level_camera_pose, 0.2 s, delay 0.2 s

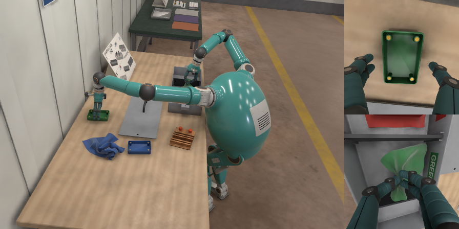R 195 987 1781, -25 97 2, -97 -25 5, 0, tips 0 -10 145, 12 3 146, -12 3 147. L -366 1043 1432, -9 100 0, -2 0 100, 114, tips 0 66 146, 12 -65 147, -12 -65 147. Base. Camera 1087, 5 58 81, 100 -8 0
R549747695475597502403475505000t500500500i500500500m500500500 L409761608491600500498500600114t500500500i500500500m500500500 B500500500

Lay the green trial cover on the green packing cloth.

R553752695485599501401485505000t500529482i500478487m500477487 L408763608491600500498500600115m500499501
